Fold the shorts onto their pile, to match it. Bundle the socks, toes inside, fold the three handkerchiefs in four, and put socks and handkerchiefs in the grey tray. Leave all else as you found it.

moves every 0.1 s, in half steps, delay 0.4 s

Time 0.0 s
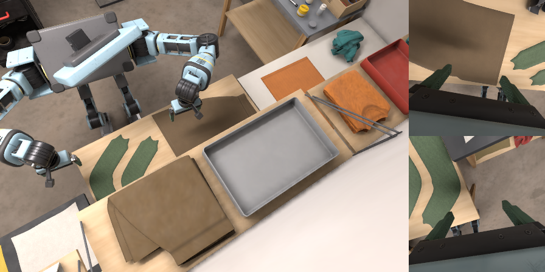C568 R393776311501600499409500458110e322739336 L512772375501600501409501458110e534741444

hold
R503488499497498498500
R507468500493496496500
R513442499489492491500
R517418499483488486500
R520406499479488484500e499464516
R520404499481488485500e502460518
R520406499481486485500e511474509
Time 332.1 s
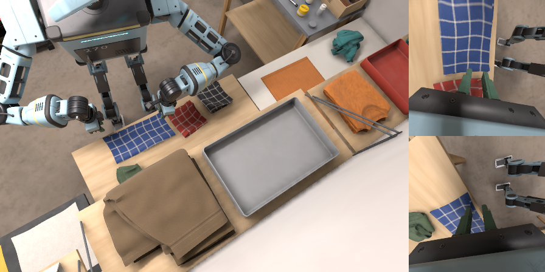C568 R419789363515599504470500595023e336752360 L485789381480598494469500595023e555741434

B505526460
B505523466
B504518473
B502513481
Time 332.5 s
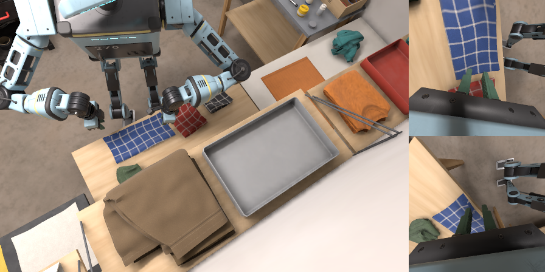C568 R420789366515599502485500599023e337752376 L487789373479598497484500599023e565741414

B501507489
hold
L497500501
hold
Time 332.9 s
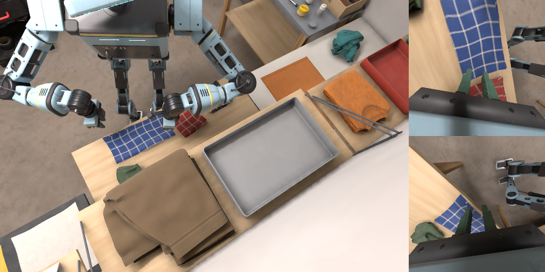C568 R420789367515599501495500600023e339752387 L488789368479598499494500600023e570741400

hold
hold
R501500498497492501500 L501500496500504500500
R501500496497484501500 L501500491500506500500
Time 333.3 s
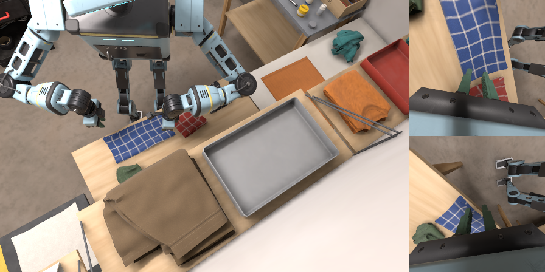C568 R420789368516599500496500600023e339752389 L488789367479598499495500600023e570741398

R503500492496476502500 L500500486500510500500
R504502491493470503500 L500500481499514502500
R504502491492468502500 L499500480499514502500
R502500489493468500503 L497500479498514499503
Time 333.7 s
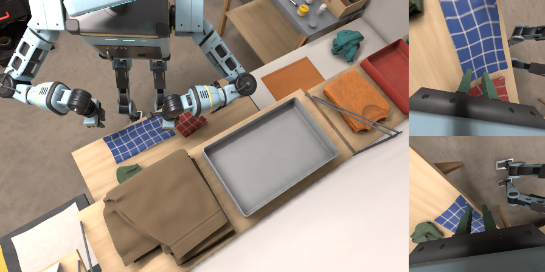C568 R420789367515599500492501600023e339752388 L488789367479598500497500600023e570741398

R502500489494468501500 L493500478498514499500
R502502489493468503500 L490502479500514500500
R504502491492466502500 L488502478500514500500
R504502491492466502500 L485502478499514502500
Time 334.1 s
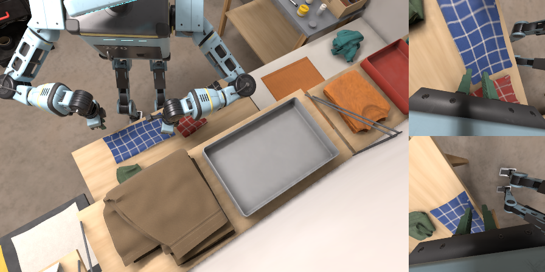C568 R421789365514599498470506595023e340751387 L488789363479598501507500600023e569741396

R502504489493468503500 L484502477499514502500
R502504489493468503500 L482502476498514499500
R501502491493468500500e497486493 L481500478498514499500
R501502491493466500500 L478500479499514502500
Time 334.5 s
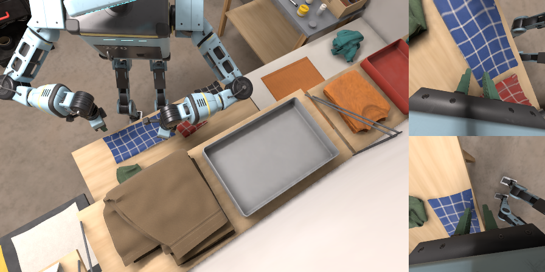C568 R421789363513599496446510584026e341750385 L485790358479598503518500598026e565741392

R504504491492466502500 L477502480499514502500
R504504491493468503500 L477504480498514499500
R501502491493468503500 L474502481498516499500
R501504491492468502500 L473502482499514502500
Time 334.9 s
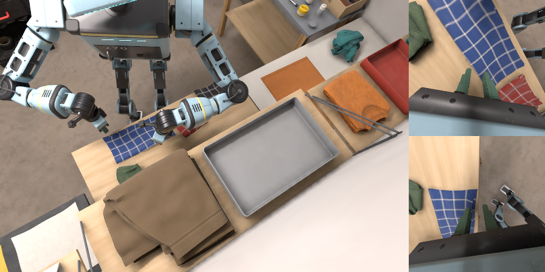C568 R422790361513599494427514567026e341748384 L481790353480598505529501596026e560741388

R503504492492468502500 L472502484499514502500
R503504492494468501500 L470502483500514500500
R501504491494466501500 L470502483500516500500
R501504491493466503500 L469504485500518500500
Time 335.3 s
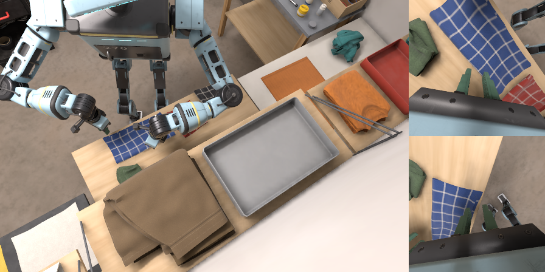C568 R422791359513599491412515545026e341746382 L476790349480598506540502592026e554741384

R501504491493468503500 L465504484501518498500
R501506491493468503503e499488494 L462506485502520497503
R501506491493468503500e499486494 L459506483502522497500
R501506491495466504500 L455508480501522498500
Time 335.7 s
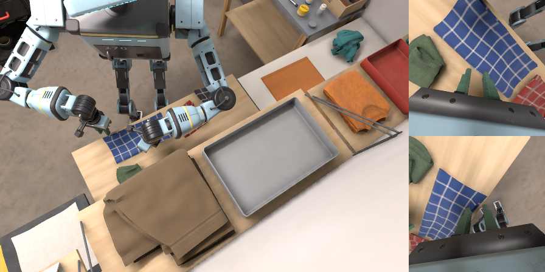C568 R423792357514599490403516520026e341745382 L469791345481598509550502586026e547741380

R500508493495466504500 L451508480501520498500
R500508493493468503500 L449510479503520499500
R500506493493468503500 L446510477501520498500
R500508493495468504500 L444510476502520497500
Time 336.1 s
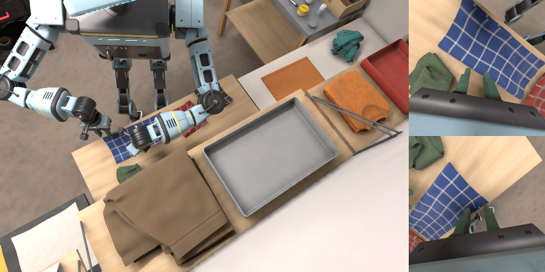C568 R423793355514598488401514498029e341743381 L462792342484598513562499579029e536740375

R500508493495466504500 L440510475502522497500
R500508493496468502500 L442512476501520498500
R499508494496474502500 L453510481501516498500
R498506496496482502500 L468506486501512498500
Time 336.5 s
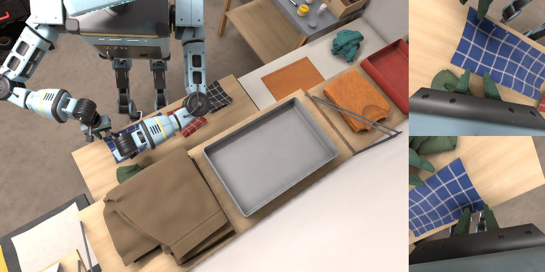C568 R423795353514598487405510469029e341741380 L449795336489598518575497566029e521739371

L484502492
R501500498498498499500
hold
hold
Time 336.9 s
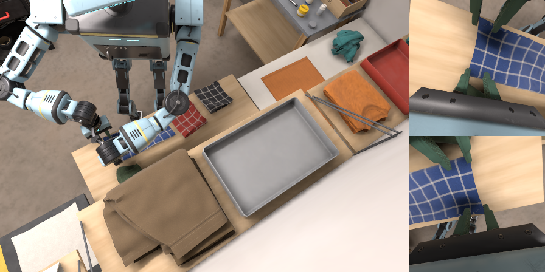C568 R423797352515598487414506449029e341741380 L438797331494598521583494555029e501736370

R498518499 L499520497
R499536497 L501538496
R501538498 L501540498
R500530500e503506499 L500530500
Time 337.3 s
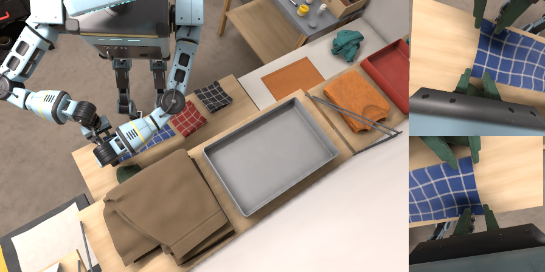C568 R423797352515598486416506447029e340741380 L437797330494598521584494554029e497735370

R500522500 L500520500
R500512500500500500500 L500514500
R500506500
R500504500500500500492 L502504501500500500493
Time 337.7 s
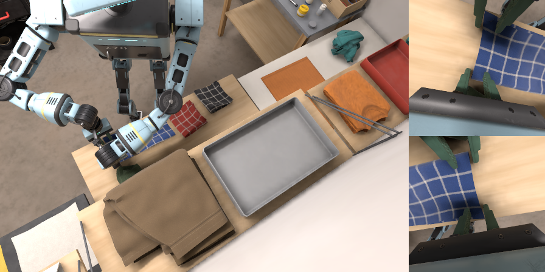C568 R423803351515598487416506447029e341743381 L437804330494598521584494554029e495737371

R503504502501500498500 L503504502
R507504504502500497492 L507504504502500497490
R510504507503500495500 L510504507504500493500
R510504507506500494492 L510504507504500493492
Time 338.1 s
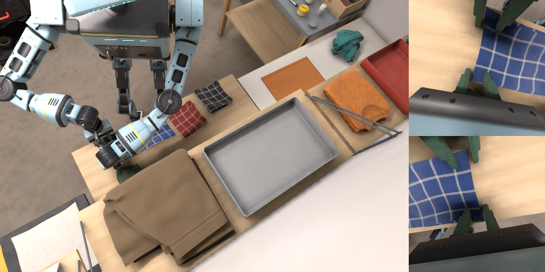C568 R423805351515598486415506447029e341743381 L437806330494598521584494554029e494738372

R510504507505498492500 L510504507505500492500
R507504507505500492500 L511504505505500492495
R506506506 L509504504503500495495
R504506505
